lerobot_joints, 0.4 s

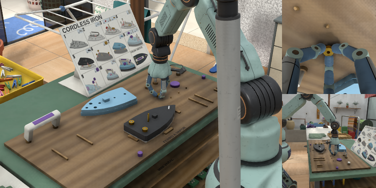R joints 22 37 98 4 38 -115, 469 -196 30, 0 0 -100, 0 100 0, 13, tips 0 -16 146, 12 7 146, -13 7 146. Torso joints 281. Base. Camera -476 990 912, 57 -65 -50, -75 -66 0
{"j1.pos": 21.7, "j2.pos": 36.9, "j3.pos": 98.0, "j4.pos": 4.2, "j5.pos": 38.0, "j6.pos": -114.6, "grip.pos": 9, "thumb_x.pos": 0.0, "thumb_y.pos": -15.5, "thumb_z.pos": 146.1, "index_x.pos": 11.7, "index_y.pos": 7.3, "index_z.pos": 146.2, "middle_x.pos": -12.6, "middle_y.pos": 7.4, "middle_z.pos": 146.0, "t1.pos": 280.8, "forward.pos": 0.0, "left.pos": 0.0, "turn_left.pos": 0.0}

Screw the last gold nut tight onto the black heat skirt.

{"j1.pos": 21.7, "j2.pos": 34.8, "j3.pos": 98.9, "j4.pos": 4.1, "j5.pos": 39.2, "j6.pos": -120.9, "grip.pos": 0, "thumb_x.pos": 0.0, "thumb_y.pos": -2.4, "thumb_z.pos": 139.6, "index_x.pos": -2.9, "index_y.pos": -2.6, "index_z.pos": 137.1, "middle_x.pos": 2.9, "middle_y.pos": -1.8, "middle_z.pos": 136.9, "t1.pos": 280.9, "forward.pos": 0.0, "left.pos": 0.0, "turn_left.pos": 0.0}
